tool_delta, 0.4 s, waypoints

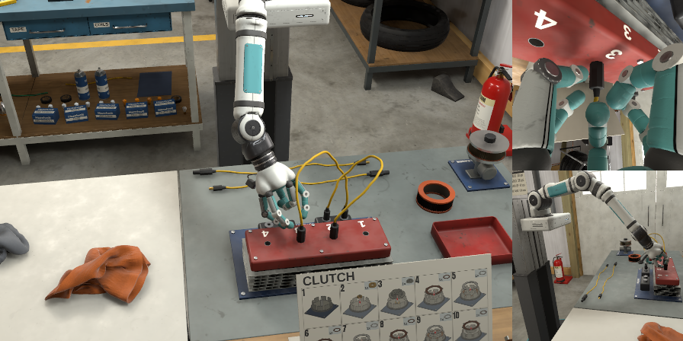R 95 994 1097, 46 77 -45, 86 -51 -1, 35, tips 0 -31 147, 26 -8 108, 15 19 146, 12 -17 93, -23 -8 147. Base. Camera 1164, 0 61 79, 100 0 0

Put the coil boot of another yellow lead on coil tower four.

R575442378533521474499t500499501i500500500m500500500r500500500l500500500 B500500500
